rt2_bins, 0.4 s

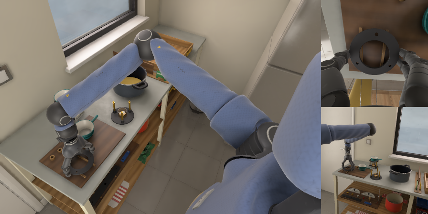R 731 -10 906, 1 1 -100, 17 -99 -1, 129, tips 0 -77 177, 15 74 179, -15 74 179. Base. Camera 178 181 1825, 36 -59 -72, -80 -59 8

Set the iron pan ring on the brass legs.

0 137 74 169 128 128 132 64 128 128 128 128 128 128 128 128 128 128 128 128
